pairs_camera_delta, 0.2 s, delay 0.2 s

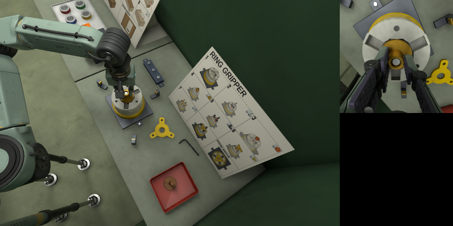R -166 -79 682, -11 35 93, 99 0 11, 22. Base. Camera 760, 11 -35 -93

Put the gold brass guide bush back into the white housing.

position x=-1 y=+4 z=+9 rotation rx=+0.0 ry=+0.0 rz=-0.1 grip=-22 | base forward=+0 left=+0 turn_left=+0.0
